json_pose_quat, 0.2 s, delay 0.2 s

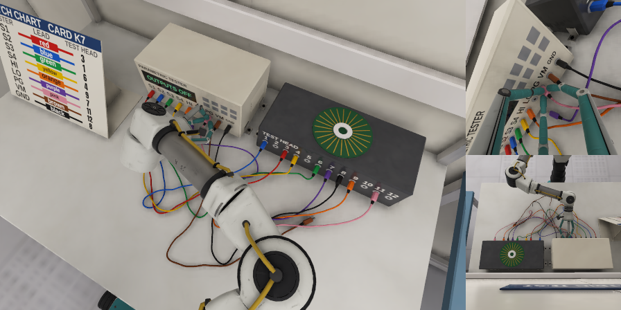R 750 0 61, 79 -1 -62, -62 1 -79, 9, tips 0 -4 196, 12 8 200, -13 8 200. Base. Camera 386 -288 724, 40 21 -89, 47 -88 0
{"arm": {"position": [0.750, 0.000, 0.061], "rotation": [0.308, -0.632, 0.640, -0.310], "gripper": 0.009, "thumb": [0.000, -0.004, 0.196], "index": [0.012, 0.008, 0.200], "middle": [-0.013, 0.008, 0.200]}, "base": [0.000, 0.000, 0.000]}

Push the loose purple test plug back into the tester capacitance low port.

{"arm": {"position": [0.729, 0.012, 0.080], "rotation": [0.304, -0.646, 0.634, -0.297], "gripper": 0.021, "thumb": [0.000, -0.016, 0.199], "index": [0.015, 0.010, 0.200], "middle": [-0.015, 0.009, 0.200]}}
